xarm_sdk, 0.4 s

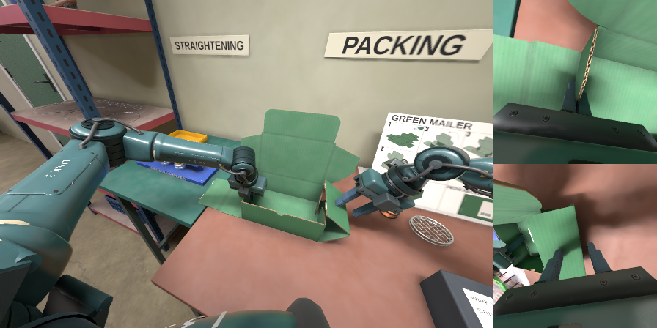R 481 -155 90, 12 43 -90, 1 -90 -43, 48. L 505 133 18, 33 -1 -94, -4 -100 0, 2. Base. Camera 111 26 453, 77 24 -58, 30 -95 0
right.set_servo_cartesian([481.3, -155.4, 90.3, -154.3, -6.1, -2.5])
right.set_gripper_position(371)
left.set_servo_cartesian([505.4, 133.2, 17.6, -180.0, -19.4, -2.5])
left.set_gripper_position(16)
base.move(0.0, 0.0, 0.0)

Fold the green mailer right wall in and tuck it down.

right.set_servo_cartesian([483.2, -108.3, 92.6, -152.7, -8.4, -2.4])
right.set_gripper_position(372)
left.set_servo_cartesian([503.8, 135.3, 1.6, -179.5, -19.5, -2.5])
left.set_gripper_position(0)
base.move(0.2, 0.0, 0.0)
